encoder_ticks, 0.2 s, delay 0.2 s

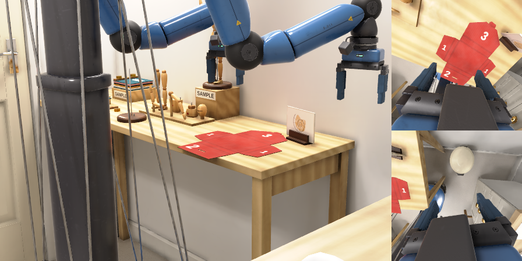R joints 47 13 101 0 -114 -47, 371 -525 194, 0 0 -100, 0 -100 0, 94. L joints -37 20 90 0 -110 37, 457 -66 192, 0 0 -100, 0 -100 0, 94. Torso joints 805. Base. Camera -1000 -958 470, 80 55 -25, 57 -82 -2
2581,2197,3192,2048,754,1515,94,1630,2275,3074,2048,795,2466,94,805,0,0,2048

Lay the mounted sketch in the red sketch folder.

2584,2193,3201,2049,751,1513,94,1628,2270,3084,2047,792,2468,94,805,30,-11,2048
